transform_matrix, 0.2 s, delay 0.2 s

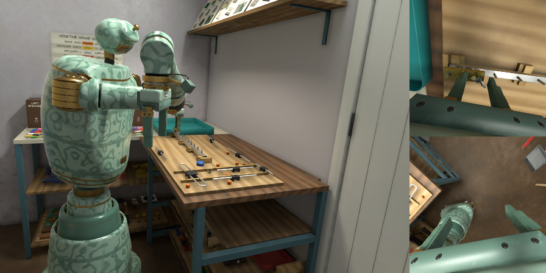R 412 -390 271, 0 0 -100, 0 -100 0, 110. L 248 613 93, 0 0 -100, 41 -91 0, 42. Base. Camera 614 -1061 440, -11 97 -23, 99 13 6
right matrix: 1.000 0.001 0.001 0.412 0.001 -1.000 -0.001 -0.390 0.001 0.001 -1.000 0.271; gripper: 0.110
left matrix: 0.911 0.413 0.000 0.248 0.413 -0.911 -0.001 0.613 0.000 0.001 -1.000 0.093; gripper: 0.042
base: 0.000 0.000 0.000

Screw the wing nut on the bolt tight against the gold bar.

right matrix: 1.000 0.000 0.001 0.412 0.000 -1.000 -0.001 -0.390 0.001 0.001 -1.000 0.271
left matrix: 0.211 0.978 0.005 0.249 0.978 -0.211 0.005 0.612 0.006 0.004 -1.000 0.092; gripper: 0.002
